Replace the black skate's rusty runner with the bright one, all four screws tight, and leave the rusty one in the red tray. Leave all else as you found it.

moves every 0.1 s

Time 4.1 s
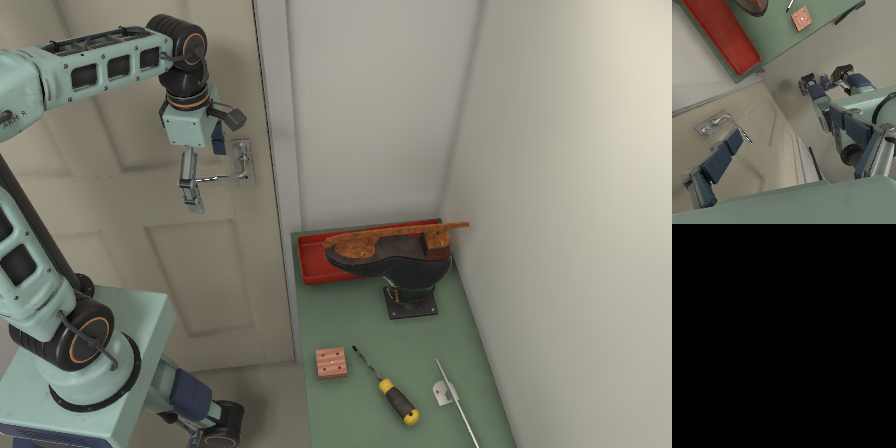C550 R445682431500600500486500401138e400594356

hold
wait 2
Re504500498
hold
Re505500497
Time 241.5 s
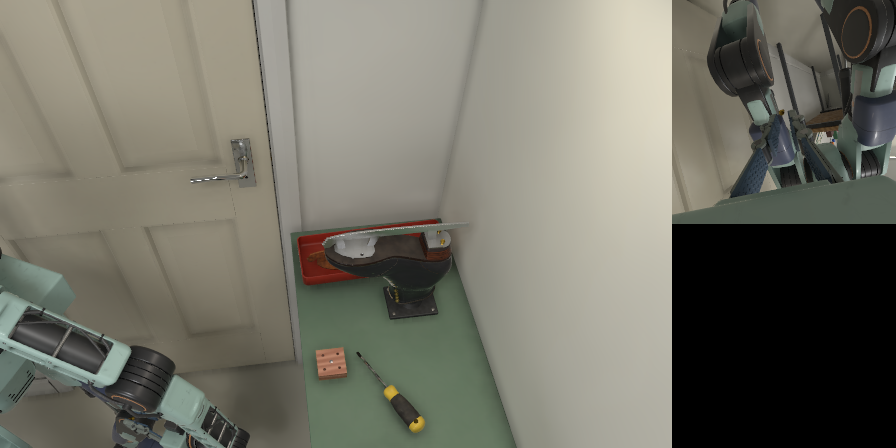C550 R382833380411531533465500406018e419726355

R505498498
R509495497
R511494496
R509495496
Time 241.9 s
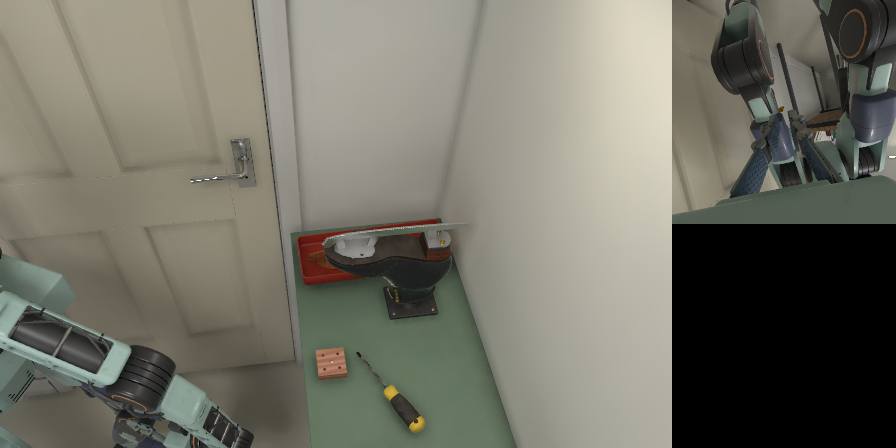C550 R385831379411531533465500406018e419725355

R506497497
R502499499
hold
hold
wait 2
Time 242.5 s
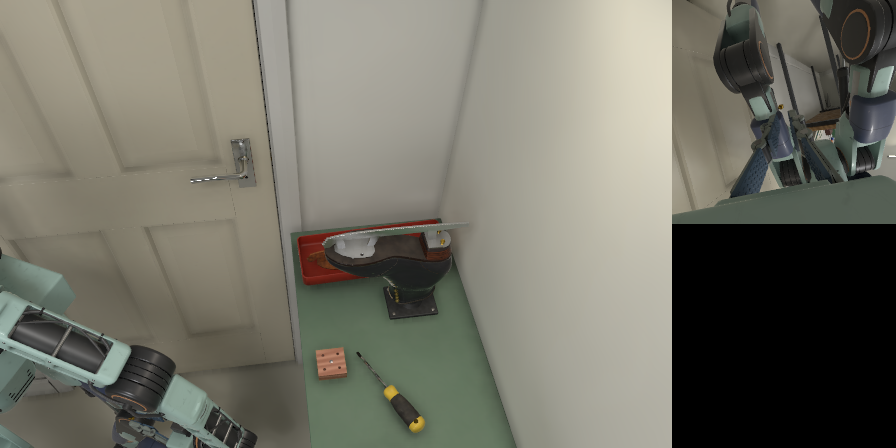C550 R386830378411531533465500406018e419725355

R500499500e503498497
Re505497496
Re506496496
R500499500e507496497
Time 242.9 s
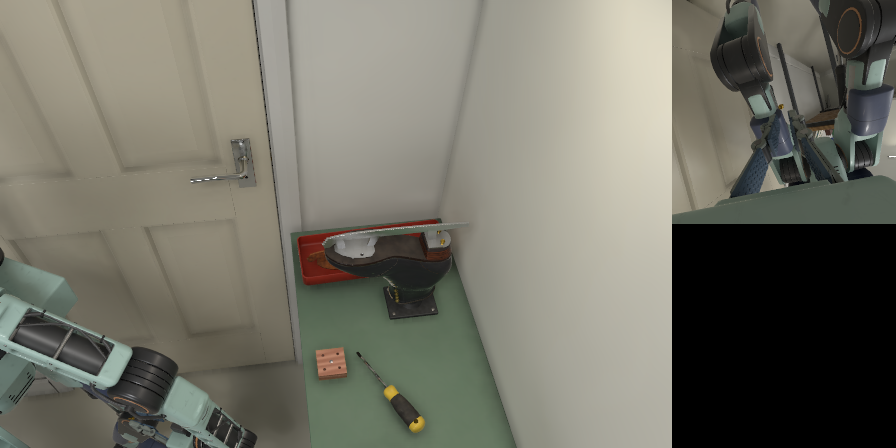C550 R386830378411531533465500406018e421724354

Re507497497
Re507497497
R500499500e507498497
Re506498496
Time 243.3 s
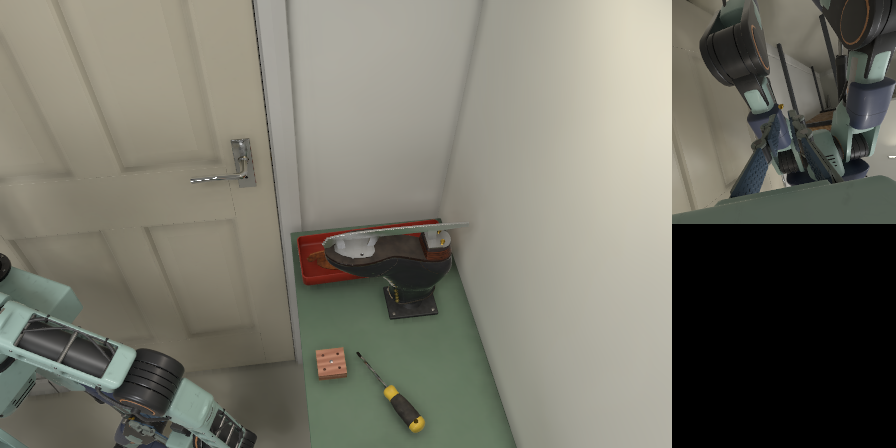C550 R386830378411531533465500406018e424723352

Re505498497
Re504499498
Re504500498
Re503500497
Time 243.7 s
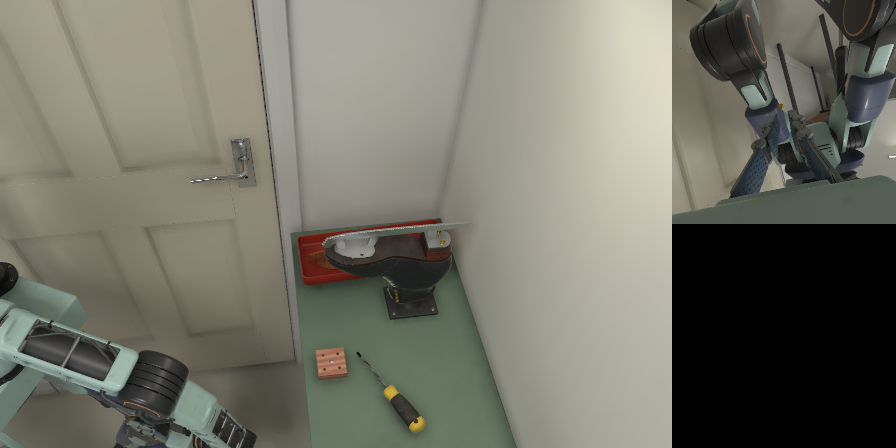C550 R386830378411531533466500406018e426722351

R499500500e502500498
Re502500499
R500501500
Re501502500
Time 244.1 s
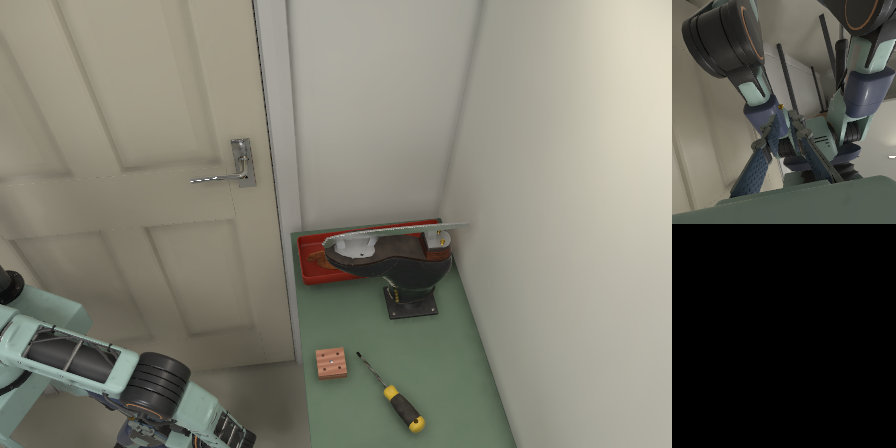C550 R386830378411531533466500406018e427722350

hold
hold
hold
hold
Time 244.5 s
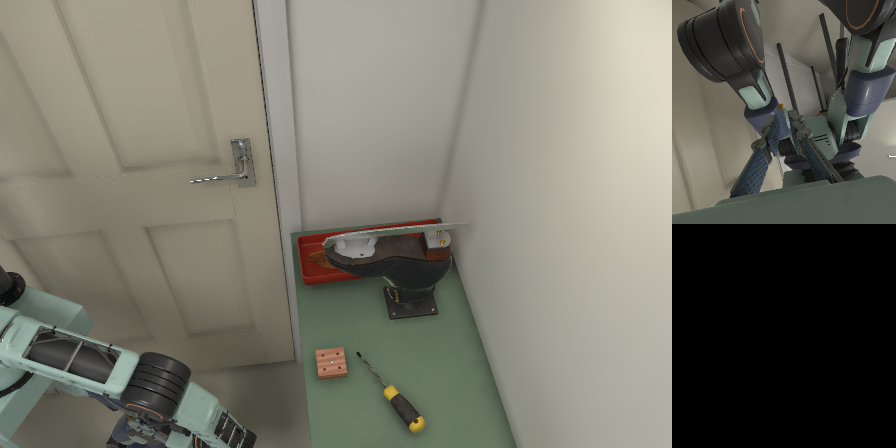C550 R386830378411531533466500406018e427722350

hold
R500501500501500503500
R500501501502500506500
R499501501503499508500
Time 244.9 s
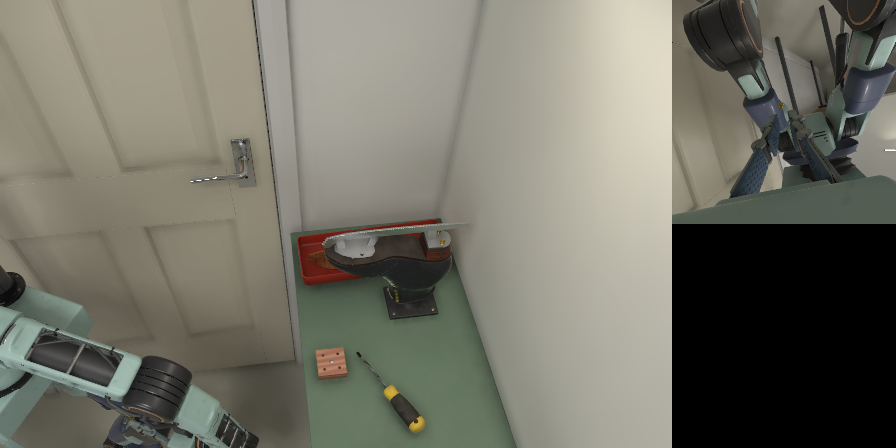C550 R386830378409525533466500406018e427726351

R499500501503499509500
R499501501503499509500
R499501501503499508500
R499501501503499508500
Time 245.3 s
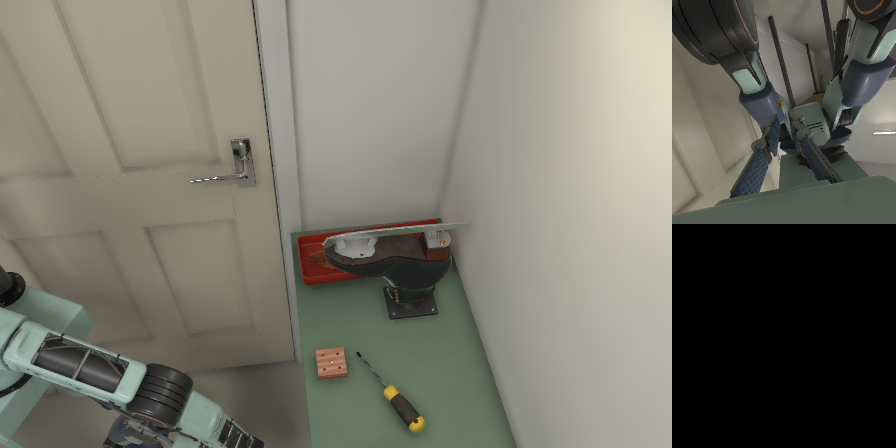C550 R386830379406511532467500405018e425737352

R498501501503499507500
R496504502
R494506503500500501500
R494505502
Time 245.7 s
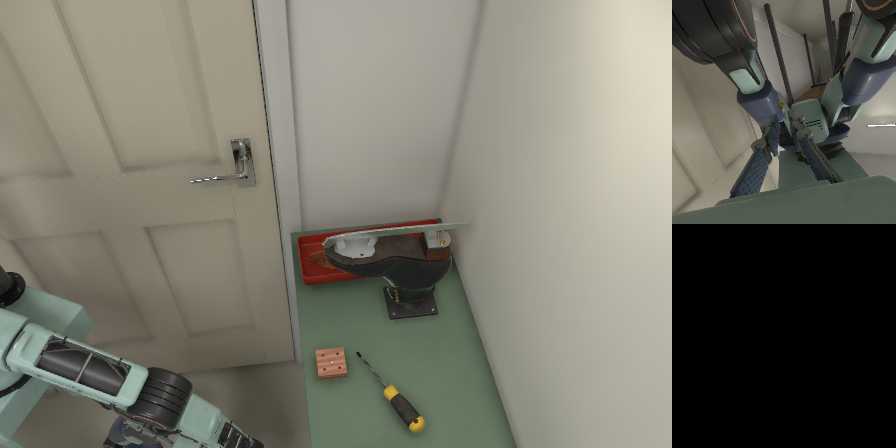C550 R384832380405506532468500405018e423743354

R495504502
R496504501
R497503501
R498503501
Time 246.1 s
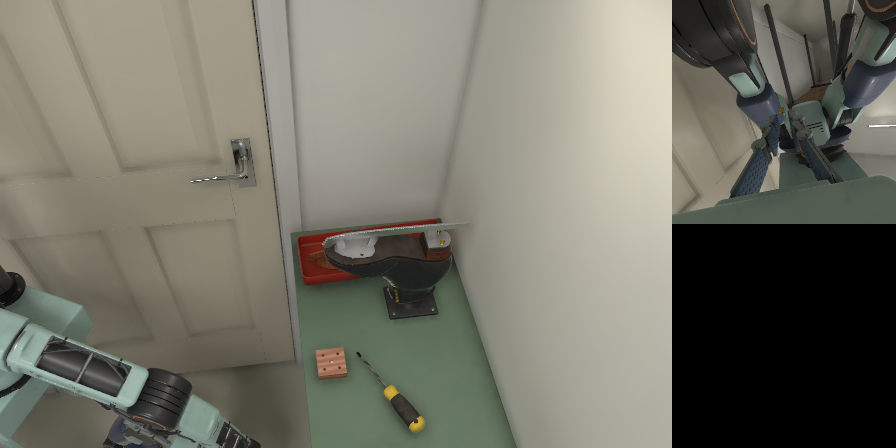C550 R382833380405506532468500405018e423744354

R498502501
hold
hold
R500500500
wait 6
R500500500500500500490
